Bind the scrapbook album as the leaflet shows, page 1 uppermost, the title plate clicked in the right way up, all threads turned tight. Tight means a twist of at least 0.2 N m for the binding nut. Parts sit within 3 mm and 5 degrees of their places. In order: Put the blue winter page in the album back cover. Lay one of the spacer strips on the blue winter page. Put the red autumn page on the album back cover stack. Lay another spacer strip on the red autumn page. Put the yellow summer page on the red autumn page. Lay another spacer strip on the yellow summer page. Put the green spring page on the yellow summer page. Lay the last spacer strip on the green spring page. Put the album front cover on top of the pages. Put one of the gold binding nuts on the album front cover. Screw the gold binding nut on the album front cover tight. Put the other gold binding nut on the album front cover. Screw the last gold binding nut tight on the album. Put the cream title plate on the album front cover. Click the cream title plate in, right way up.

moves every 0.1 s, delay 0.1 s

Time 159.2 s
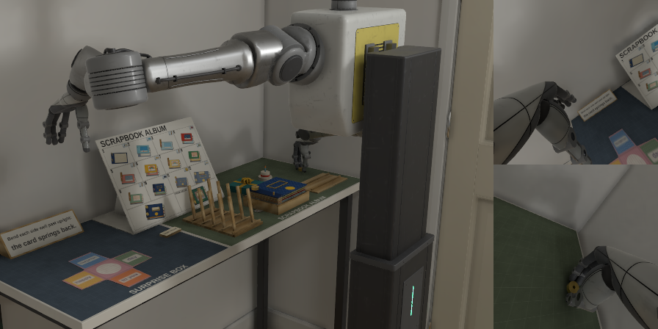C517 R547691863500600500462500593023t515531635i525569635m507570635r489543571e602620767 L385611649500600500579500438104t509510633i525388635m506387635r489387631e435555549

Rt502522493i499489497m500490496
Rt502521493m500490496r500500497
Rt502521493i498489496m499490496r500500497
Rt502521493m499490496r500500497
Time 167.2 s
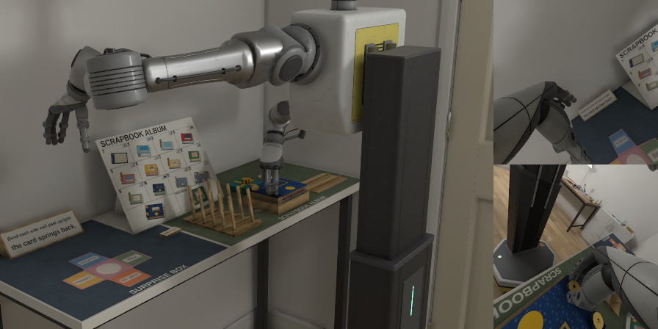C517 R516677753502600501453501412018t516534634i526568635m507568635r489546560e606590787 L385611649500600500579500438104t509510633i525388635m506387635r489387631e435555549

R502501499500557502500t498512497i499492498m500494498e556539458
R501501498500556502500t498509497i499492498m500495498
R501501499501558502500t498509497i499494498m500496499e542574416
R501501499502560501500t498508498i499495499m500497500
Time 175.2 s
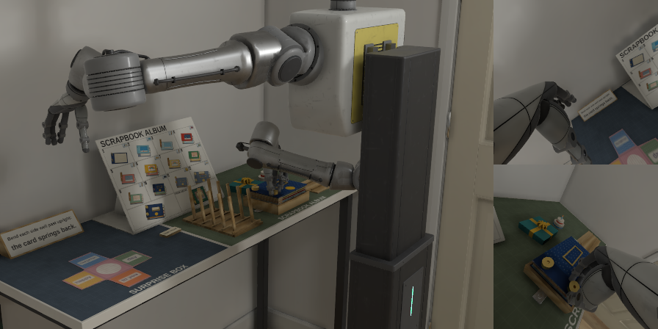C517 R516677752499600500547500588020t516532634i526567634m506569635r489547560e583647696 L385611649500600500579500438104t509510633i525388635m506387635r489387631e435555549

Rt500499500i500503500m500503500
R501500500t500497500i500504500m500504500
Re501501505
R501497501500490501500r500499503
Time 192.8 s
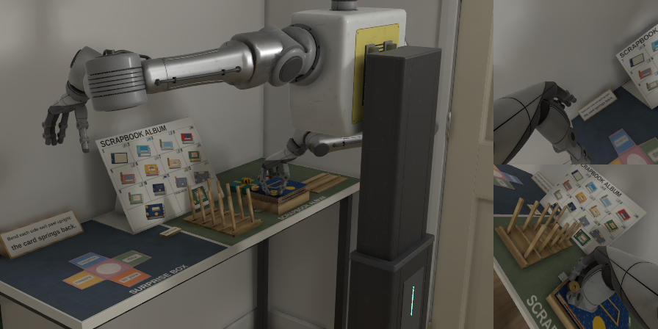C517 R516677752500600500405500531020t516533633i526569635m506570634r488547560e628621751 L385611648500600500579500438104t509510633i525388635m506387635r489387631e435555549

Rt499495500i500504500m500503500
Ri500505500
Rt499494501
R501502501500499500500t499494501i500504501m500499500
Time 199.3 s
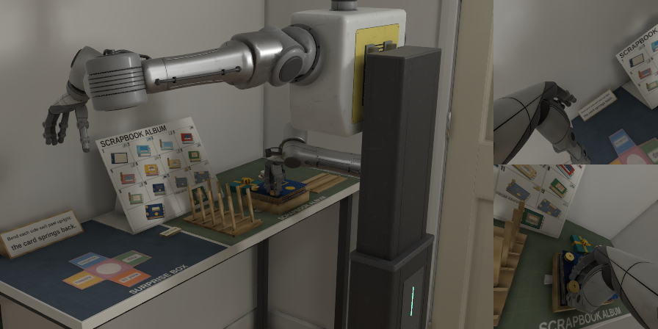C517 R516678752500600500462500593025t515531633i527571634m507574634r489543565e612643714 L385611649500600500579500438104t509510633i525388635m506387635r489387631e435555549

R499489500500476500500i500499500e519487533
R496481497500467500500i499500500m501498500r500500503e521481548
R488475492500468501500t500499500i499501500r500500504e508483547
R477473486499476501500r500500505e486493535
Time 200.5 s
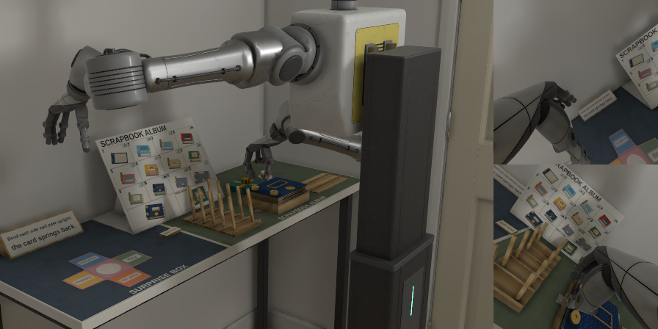C517 R504662744500600500418500558031t515528634i526574636m507575635r489543571e608638736 L385611649500600500579500438104t509510633i525388635m506387635r489387631e435555549

Rt498489502i498513502m499489493
Rt496477502i496526502m499477475
Rt495469499i492531498m499477459
Rt496472497i493525496m501484459
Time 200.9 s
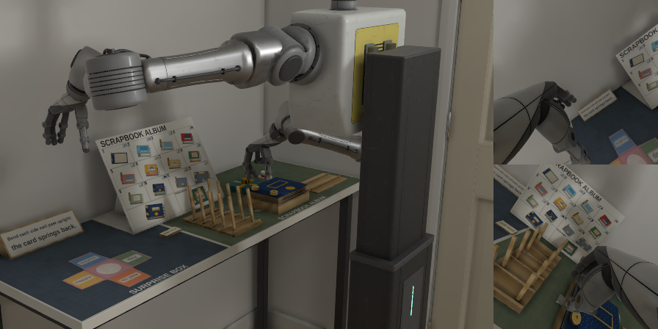C517 R503662744500600500418500558042t513517636i524588638m506562626r489543571e608638736 L385611649500600500579500438104t509510633i525388635m506387635r489387631e435555549

Ri495513496m501494474
Rm501499487
Rm500500493
hold
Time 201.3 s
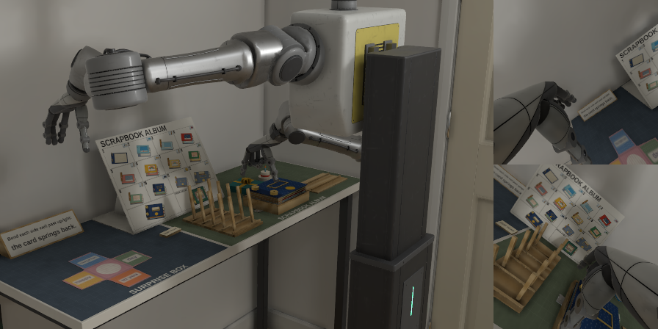C517 R503662744500600500418500558073t509490633i517612634m507547583r489543571e608638736 L385611649500600500579500438104t509510633i525388635m506387635r489387631e435555549

hold
hold
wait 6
R496497497t501506501i499491502
R490494494t501509501i499488502
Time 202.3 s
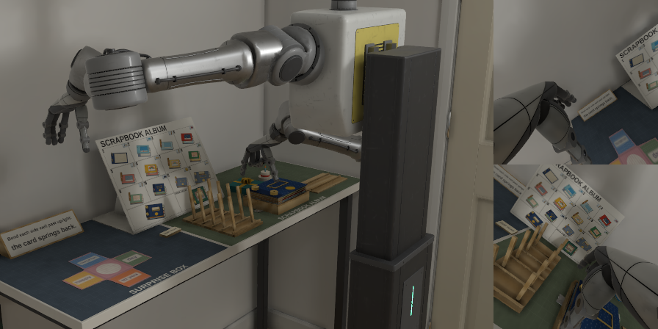C517 R503662744500600500418500558074t509490633i517612634m506547580r489543571e607638736 L385611649500600500579500438104t509510633i525388635m506387635r489387631e435555549

R482491489t502512501i500486501
R475489485t502511500i500488498
R471488482t502510498i500490495
R470489481t502510495i500491493
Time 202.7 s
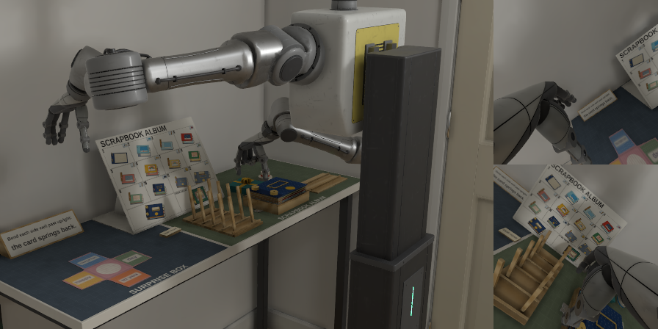C517 R496659740500600500418500558053t511502634i516596635m506547580r489543571e598641734 L385611649500600500579500438104t509510633i525388635m506387635r489387631e435555549

R469492480t502510492i500491491e459504495
R467495480t502510490i500491492
R466498479t502510492i500496495
R466499479t501503496i501496498e462499492
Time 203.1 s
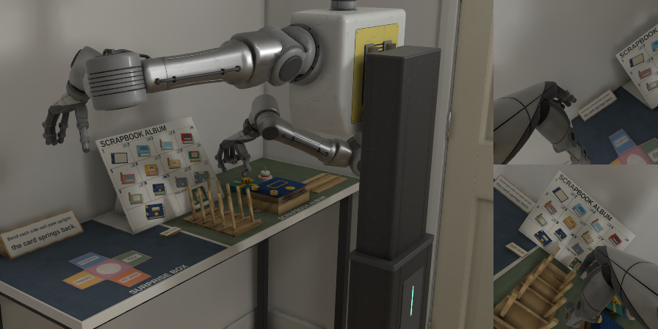C517 R480656730500600500418500558031t514517625i516582624m506547580r489543571e576643730 L385611649500600500579500438104t509510633i525388635m506387635r489387631e435555549

R466499478t500501499i500497500e462494504
R466499479e461488514
R466500480t500501500e461487513
R466501480t500503500e463490501
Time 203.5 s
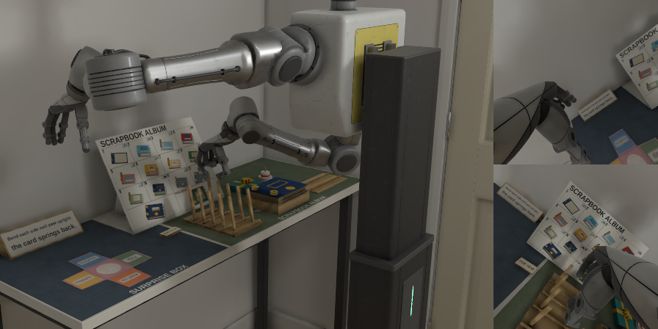C517 R466656722501600500418500558028t514519622i517579623m506547580r489543571e564640732 L385611649500600500579500438104t509510633i525388635m506387635r489387631e435555549

R467507479t500501501i500498500
R469514480t500505499i501493498m500500498r500500499
R470524481t500501500i500501500m501500500r500500501
R472531482t500502499m500500501
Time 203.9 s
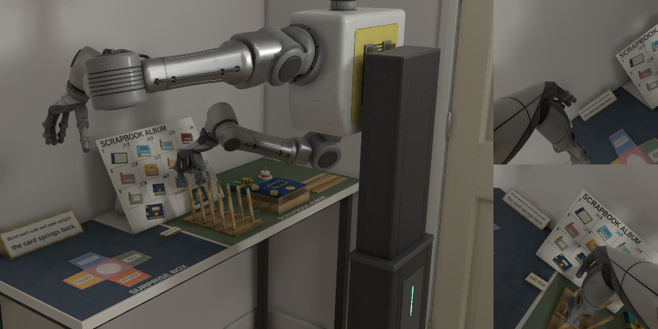C517 R449661712501600500418501558022t515522622i517575623m506547579r489543571e547637727 L385611649500600500579500438104t509510633i525388635m506387635r489387631e435555549

R476535485m500500501r500500501
R480535488e487496489
R488532492
R495529497
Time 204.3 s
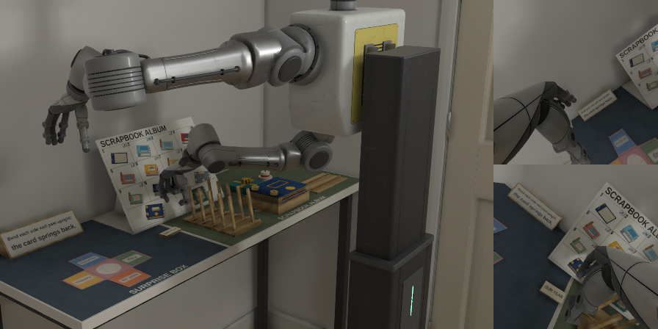C517 R439674706501600500418501558024t515523622i517579623m507547580r489543572e542635722 L385611649500600500579500438104t509510633i525388635m506387635r489387631e435555549

R500522499
R502514500
R502507501
hold
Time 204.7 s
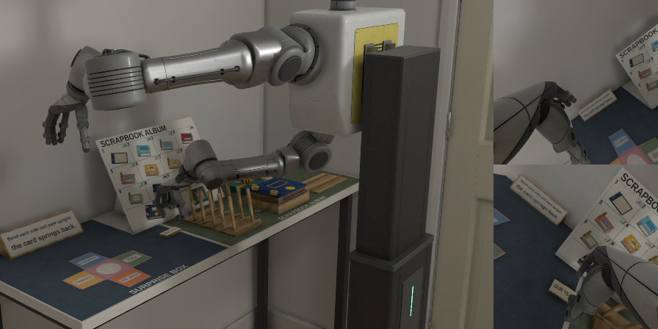C517 R438684705500600500418500558024t515523622i517579623m507547580r489543572e543636720 L385611649500600500579500438104t509510633i525388635m506387635r489387631e435555549

hold
hold
hold
R501502500
R501506499
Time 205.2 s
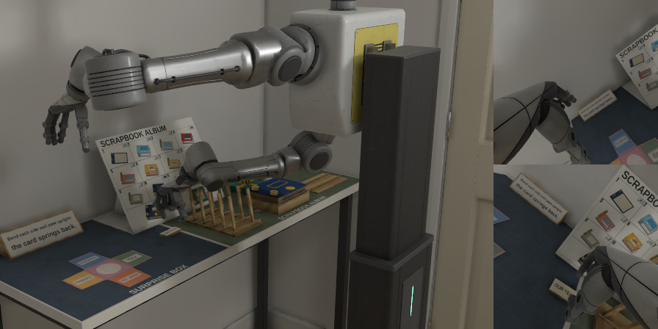C517 R438685705500600500418500558024t515523622i517579623m507547580r489543572e543636720 L385611649500600500579500438104t509510633i525388635m506387635r489387631e435555549

R501510499500499500500
R502514500
R502516500
R501515500500500501500t500501500i500498500
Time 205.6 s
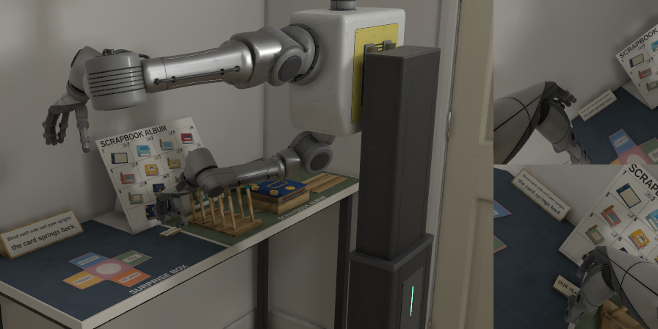C517 R438691705500600500418500557024t515523622i517579623m507547580r489543572e543636719 L385611649500600500579500438104t509510633i525388635m506387635r489387631e435555549

R501512499t501505500i501495500
R501508499
R502504500i501495500
R502501500500499500500t500504500i500496500e497498503
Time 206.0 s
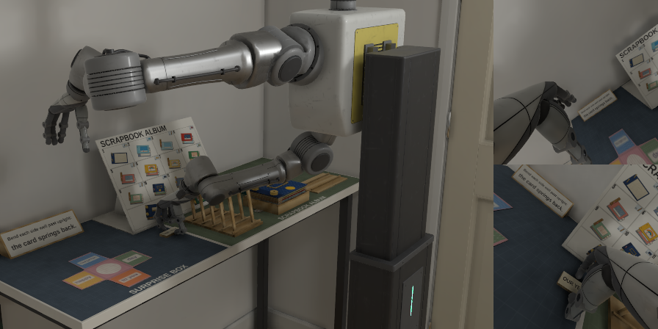C517 R437695705500600500418500557018t516527622i518575623m507547580r489543572e543637718 L385611649500600500579500438104t509510633i525388635m506387635r489387631e435555549

Rt500504501i500496501e497498503
Ri500496501
Rt500501500i500496500
R502499500t500502499i500498499r500500499
R502497500t500505498i501496498m500500498r500500497
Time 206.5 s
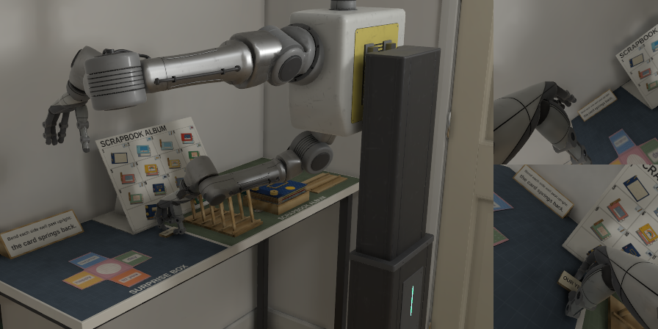C517 R437695705499600500417499556013t516530623i518572624m507547580r489543572e543636719 L385611649500600500579500438104t509510633i525388635m506387635r489387631e435555549

R502492500t500508498i501493498m500500496
R501488501t500507498i501493498r500500497
R501484501t500507498i501493498m500500497r500500497
R501478500t500508498i501493497m500500497r500500497
